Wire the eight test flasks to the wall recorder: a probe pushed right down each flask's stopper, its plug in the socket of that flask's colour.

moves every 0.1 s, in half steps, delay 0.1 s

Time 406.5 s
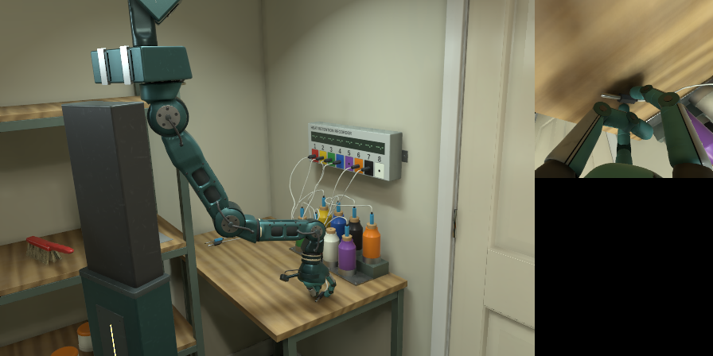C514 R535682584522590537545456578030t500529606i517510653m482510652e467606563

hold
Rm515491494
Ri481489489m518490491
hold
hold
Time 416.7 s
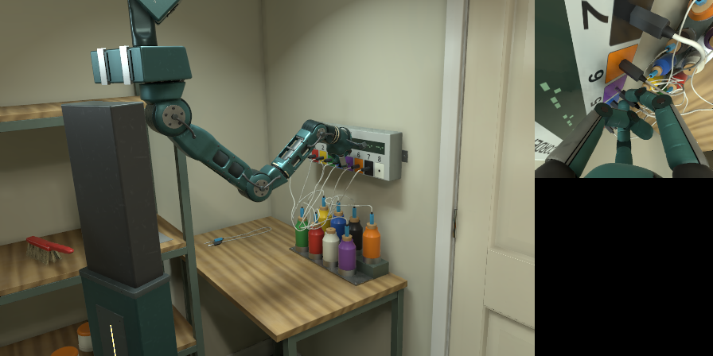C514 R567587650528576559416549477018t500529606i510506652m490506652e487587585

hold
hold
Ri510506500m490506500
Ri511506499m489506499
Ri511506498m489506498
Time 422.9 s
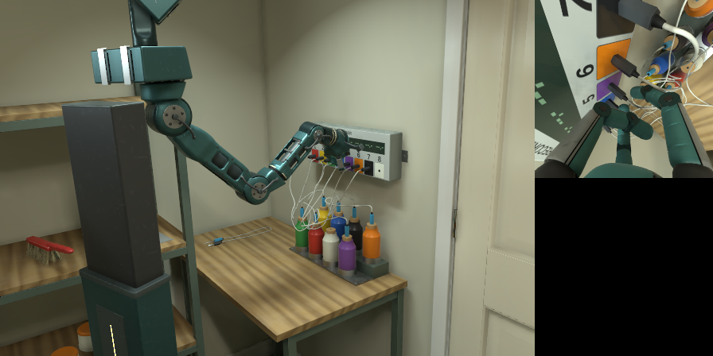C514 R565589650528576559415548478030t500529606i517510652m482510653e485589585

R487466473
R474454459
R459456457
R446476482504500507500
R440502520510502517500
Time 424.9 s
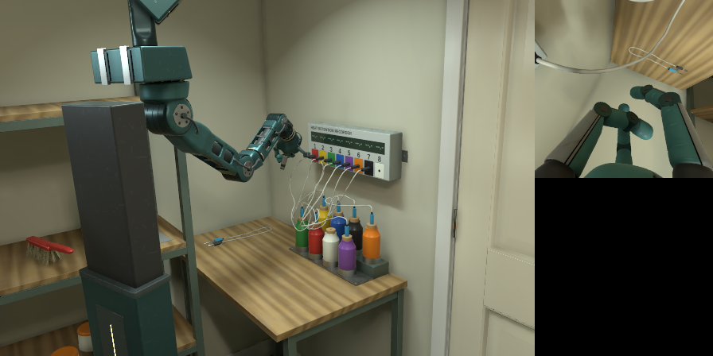C514 R510598702482583553407503463030t500529606i517510652m483510653e470577615

R408528569498480488500
R407530567506486494500
R410536563513490499500
R409544559519492505500
R412546555522494510500
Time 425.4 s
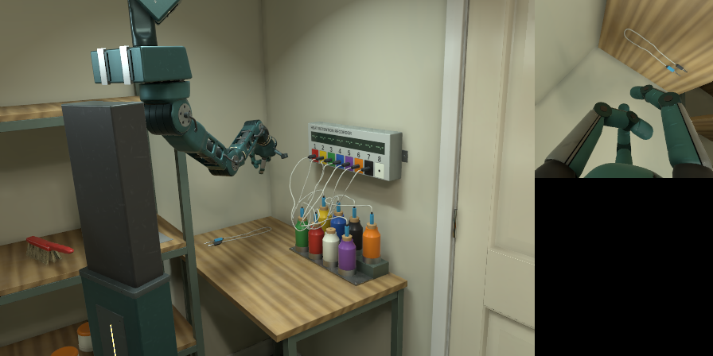C514 R485607720480582553414511450030t500529606i517510652m483510653e458577621

R421542547520496511500
R433536536518498511500
R449528524515498510500
R464520514511498507500
R481510506
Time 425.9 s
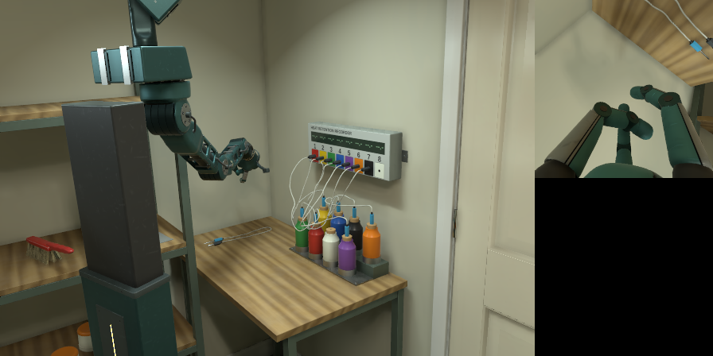C514 R467616731471571564415511449029t500529606i517510652m483510653e451580621

R494504501503500501500
hold
hold
hold
hold
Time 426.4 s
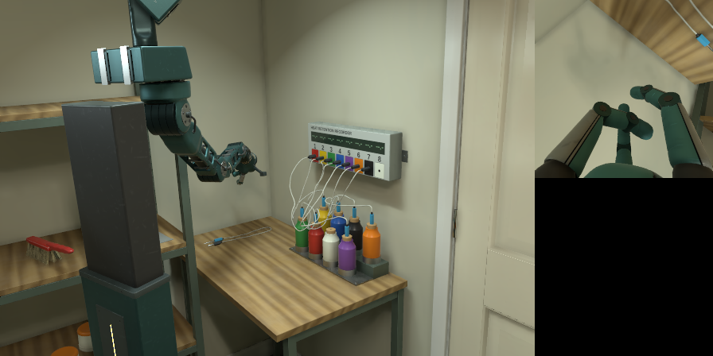C514 R465617732470569566415511449029t500529606i517510652m483510653e451581621

R502500499
R502508499e500510500
R500520500e500522500
R500534500e500534500
R500542500e500538500
R500550500e500540500
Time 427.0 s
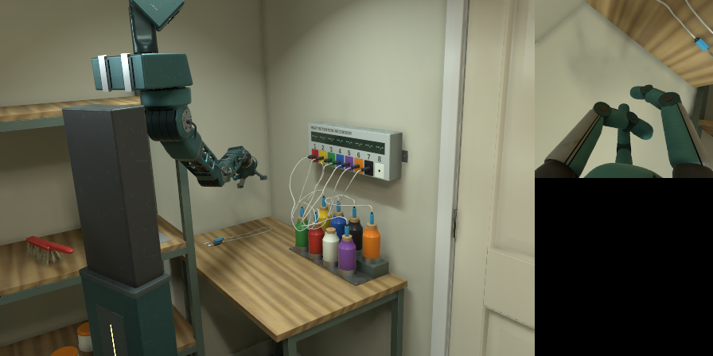C514 R465624731470569566415511449030t500529606i517510652m483510653e451587621

R500548500e500540500
R500542500e501540502
R500540500e501540502
R500540500e501540502
R500538500e500540500
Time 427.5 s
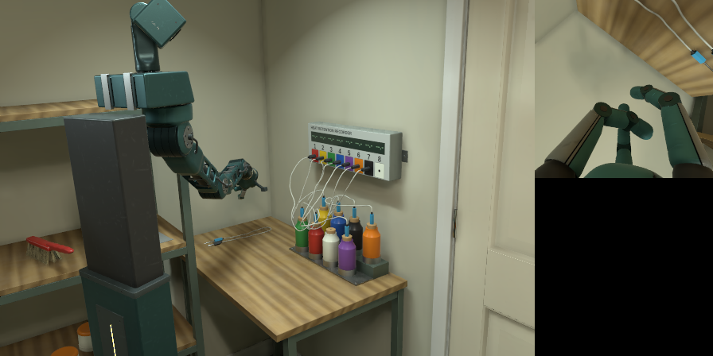C514 R465636731470569566415511449030t500529606i517510652m483510653e451598621

R500540500e500540500
R500540500e500540500
R500540500e500540500
R500538500e500540500
R500540500e500540500
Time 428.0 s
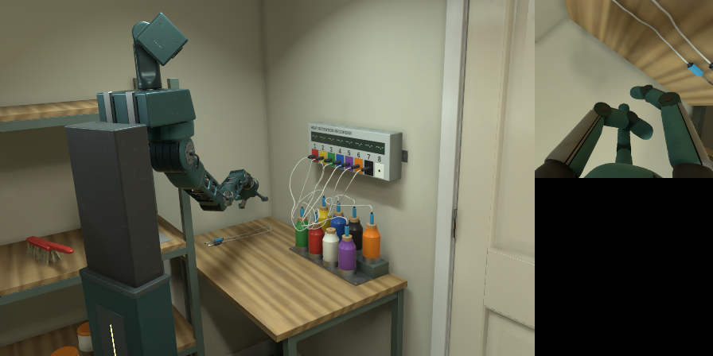C514 R465646732470569566415511449029t500529606i517510652m483510653e451609621

R500538500e500540500
R500538500e500540500
R500540500e500540500
R500542500e500540500
R500540500e500540500
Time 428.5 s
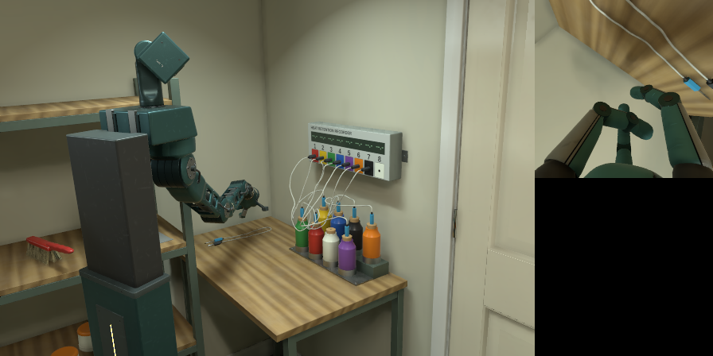C514 R465657732470569566415511449030t500529606i517510652m483510653e451619621

R500538500e500540500
R500538500e500540500
R500532500e500540500
R500522500e500536500
R500510500e500520500
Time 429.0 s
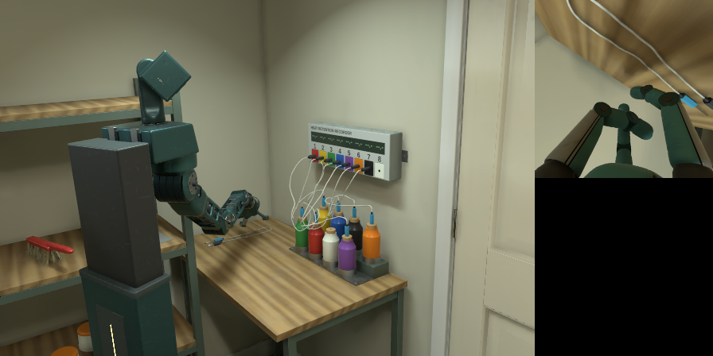C514 R465666732470569566415511449030t500529606i517510652m483510653e451630621

hold
hold
hold
hold
R502512499
R503520498499500503500
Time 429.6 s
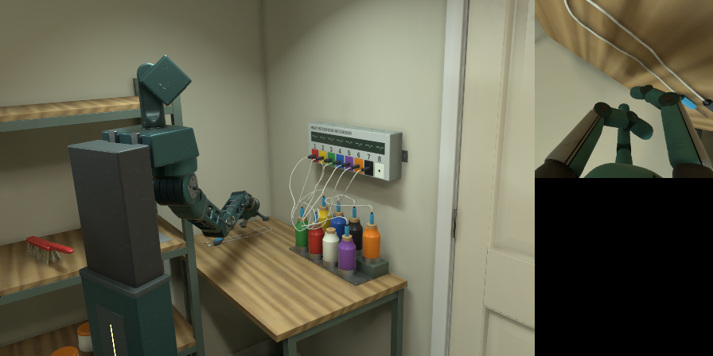C514 R465667732470569566415511449030t500529606i517510652m483510653e451631621

R503514498
hold
R500500500
hold
hold
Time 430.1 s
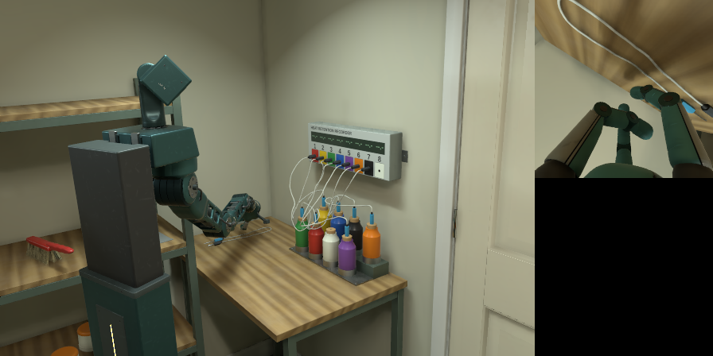C514 R466669731469569565415510449029t500529606i517510652m483510653e451631621

hold
R502520496
R505540493502500499500
R505544493
R502534496
R499524498
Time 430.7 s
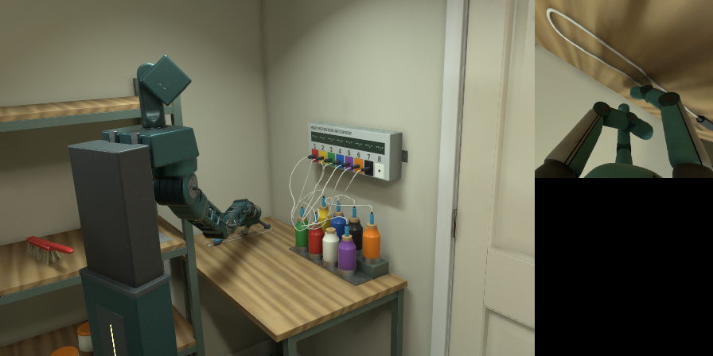C514 R467676730469569566415511449029t500529606i517510652m483510653e451631620

R500516500
hold
R500504500
Ri502501501
Ri503502502
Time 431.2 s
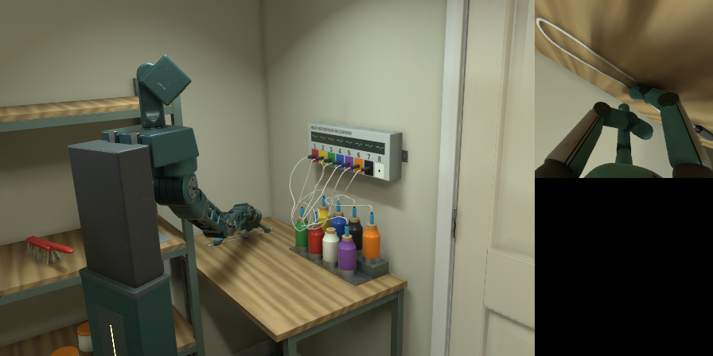C514 R467679730469569566415511449029t500529606i516509652m483510653e451631620

Ri504502502
Ri505503502
R501504497
R504506484498502501500
R508508466
R516508440497504502500i505503501
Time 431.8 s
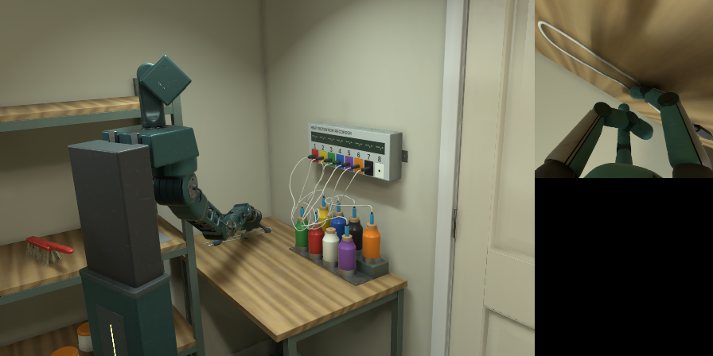C514 R467679727470569566414510450029t500529606i516509653m483510653e451635617

R523508420496506505500
R525508412496508505500i507504502
R525506412496508505500i508505502
R525506412494506506500i509505502
R524508410494506506500i509505503
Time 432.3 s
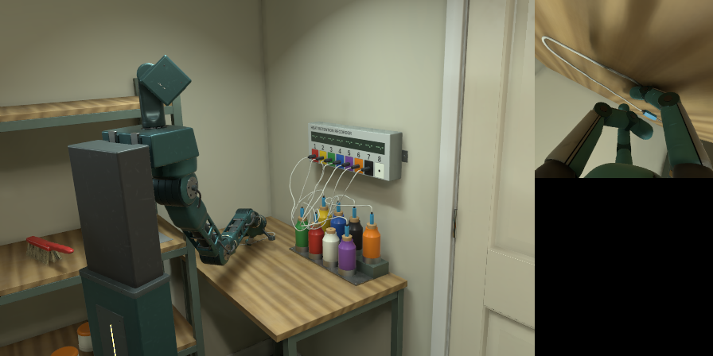C514 R473679706471570566411505455030t500529606i517510652m483510653e450650599

R524508410496506505500
R526508409496506505500
R527508411494508506500i507504503
R525508412494508506500i506504503
R525508412494506506500i505503503
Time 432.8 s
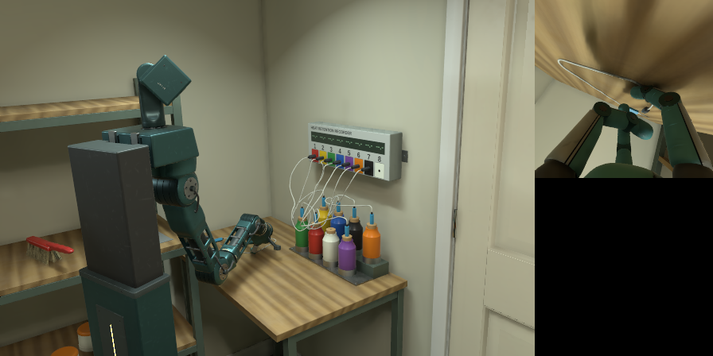C514 R480679683473570566408500462029t500529606i517510653m483510653e448658583

R524508410494506506500
R524508410496506505500
R524508410496506505500i507504503
R525506412494506506500i509505502
R525506412494506506500i510506502
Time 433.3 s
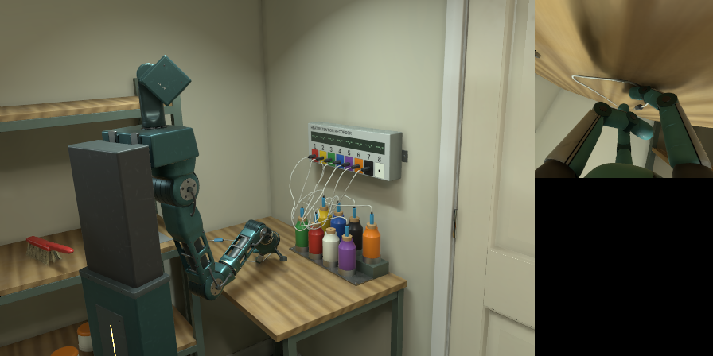C514 R486679660473571565406494468028t500529606i516509653m483510653e445661570

R525506412494508506500i511507502
R524506410493508504500i512507502
R524506410493506504500
R524508410496506505500i511506503
R525508412496506505500i510506505
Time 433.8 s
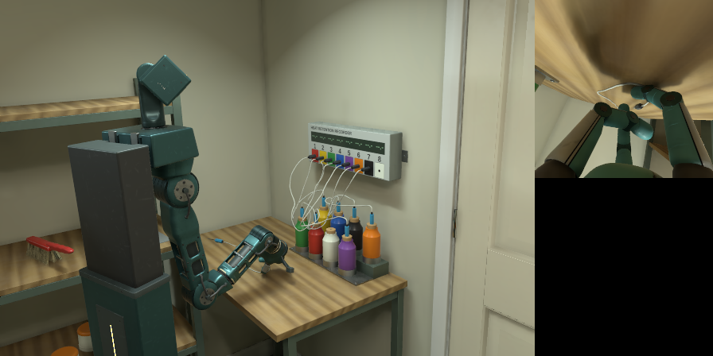C514 R493679637475572565404489475030t500529606i518510651m483510653e441663561

R527508411494506506500i509505506
R526508409494506506500i506504505
R524508410494506506500i507504505
R525508412493506504500i509505504
R525508412493508504500i511506504
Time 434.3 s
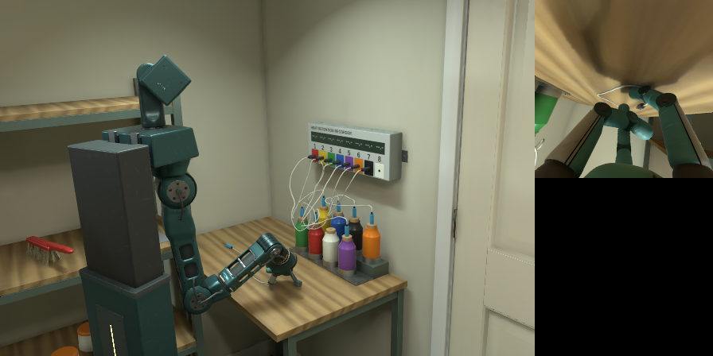C514 R500680614475573564403484481027t500529606i515508653m483510653e439663558

R525506412494508506500i514508502
R524506413496506505500i516509501
R522506425495504503500i514508500
R516506443495504503500i515509501
R506502478i514508504
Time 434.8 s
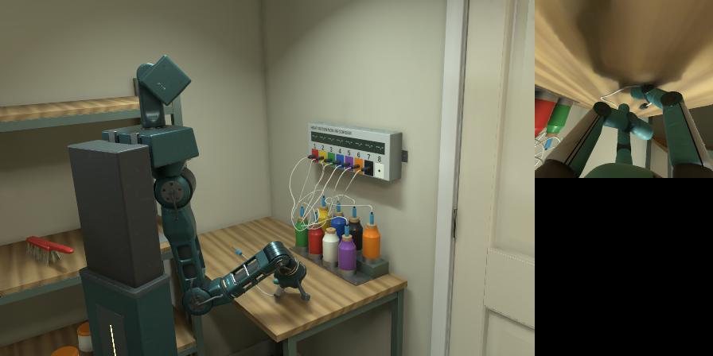C514 R505680594477574563403480488031t500529606i519511650m483510653e443663556

R497496511i511507506
R491474521i503502505
R492458518i495497503
R497466511i491495500
Ri493496498
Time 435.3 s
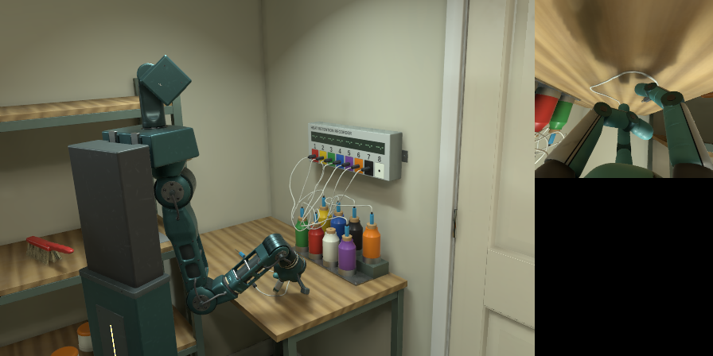C514 R504674597476575562403479488032t500529606i520512655m483510653e445663556

hold
Ri499499498
hold
hold
hold
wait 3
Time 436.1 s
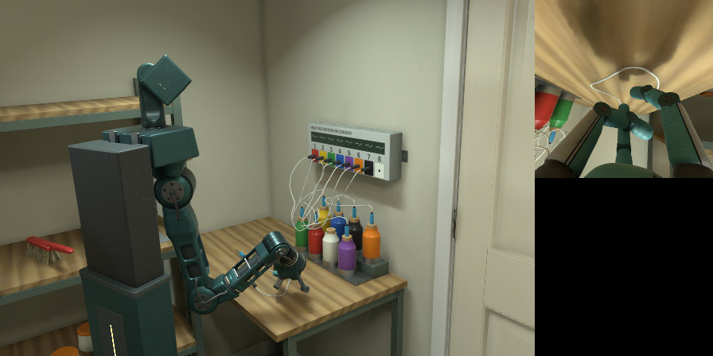C514 R504673597476575562403479488029t500529606i517510653m483510653e446663556

hold
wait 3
R500498500
R500490500e500490500
R500478500e500478500
R500468500e498466501
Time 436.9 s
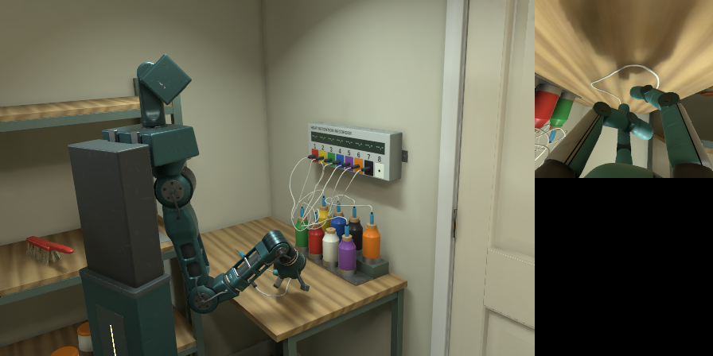C514 R504671597476575562403479488029t500529606i517510653m483510653e446660556

R500460500e500460500
R500450500e504456500
R500448500e504456500
R498450501e503456501
R498456501e500458500
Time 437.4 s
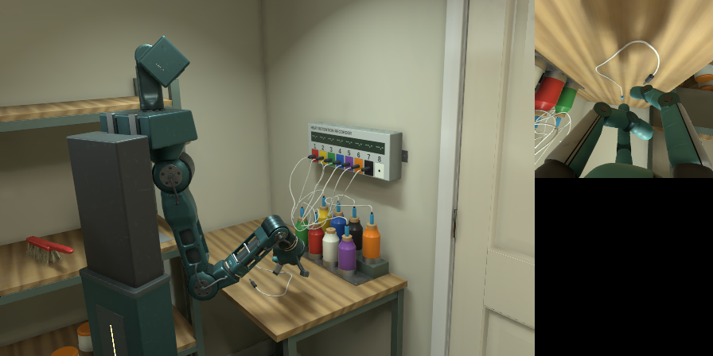C514 R504658597476575562403479488029t500529606i517510653m483510653e447649556

R500458500e500458500
R500458500e500458500
R500460500e500458500
R500460500e500458500
R500458500e500458500
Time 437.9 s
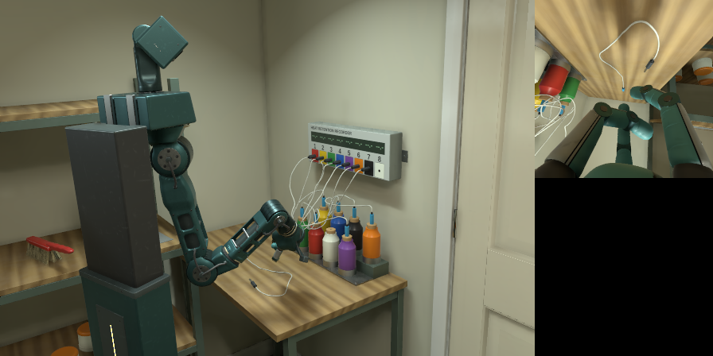C514 R504647597476575562403479488029t500529606i517510653m483510653e447638556

R500458500e500458500
R500462500e497458499
R500458500e500458500
R500458500e500458500
R500458500e500458500
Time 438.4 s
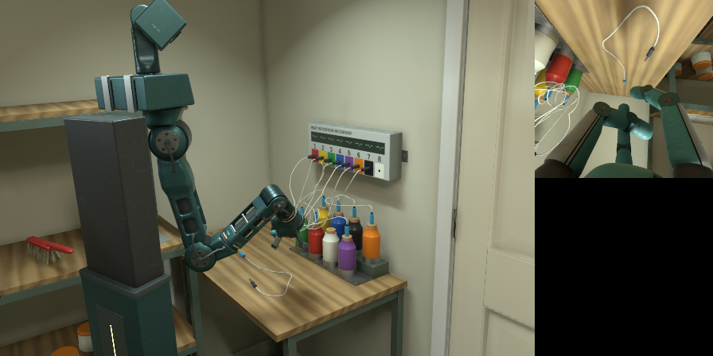C514 R504635597476575562403479488029t500529606i517510653m483510653e447626556

R500460500e500458500
R500460500e500458500
R500460500e497458499
R500466500e493458500
R500476500e493466500
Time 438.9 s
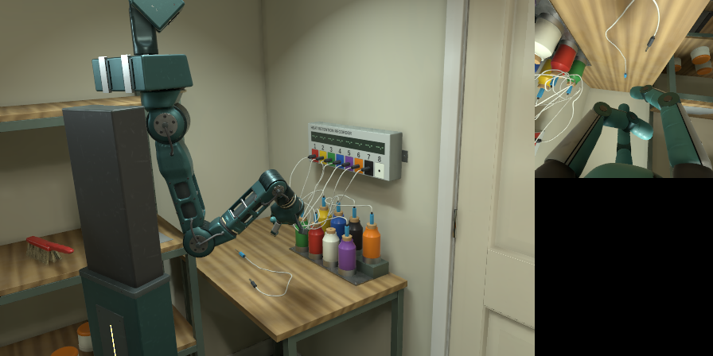C514 R504625597476575562403479488029t500529606i517510653m483510653e446615556

R500488500e496480500
hold
R500498500
hold
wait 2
R496502509503506510500
